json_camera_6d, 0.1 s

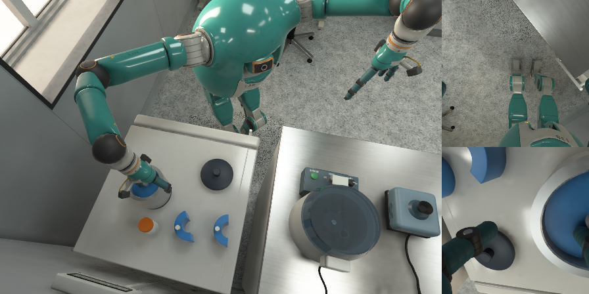R -186 127 754, 33 52 79, -86 -17 47, 81, tips 0 -25 145, 12 83 143, -12 64 149. L 443 -188 731, 3 44 90, -85 48 -21, 126, tips 0 75 145, 12 -74 147, -12 -74 147. Base. Camera 878, -3 -44 -90
{"right": {"position": [-0.186, 0.127, 0.754], "rotation": [-0.382, 0.834, -0.397, -0.865, -0.172, 0.472], "gripper": 0.081, "thumb": [0.000, -0.025, 0.145], "index": [0.012, 0.083, 0.143], "middle": [-0.012, 0.064, 0.149]}, "left": {"position": [0.443, -0.188, 0.731], "rotation": [0.519, 0.759, -0.393, -0.854, 0.476, -0.208], "gripper": 0.126, "thumb": [0.000, 0.075, 0.145], "index": [0.012, -0.074, 0.147], "middle": [-0.012, -0.074, 0.147]}, "base": [0.000, 0.000, 0.000]}

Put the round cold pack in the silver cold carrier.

{"right": {"position": [-0.185, 0.140, 0.781], "rotation": [-0.383, 0.834, -0.398, -0.865, -0.173, 0.471], "gripper": 0.082, "thumb": [0.000, -0.025, 0.145], "index": [0.012, 0.062, 0.151], "middle": [-0.012, 0.087, 0.140]}, "left": {"position": [0.443, -0.188, 0.731], "rotation": [0.519, 0.759, -0.393, -0.854, 0.476, -0.208], "gripper": 0.126, "thumb": [0.000, 0.075, 0.145], "index": [0.012, -0.074, 0.147], "middle": [-0.012, -0.074, 0.147]}, "base": [0.000, 0.000, 0.000]}
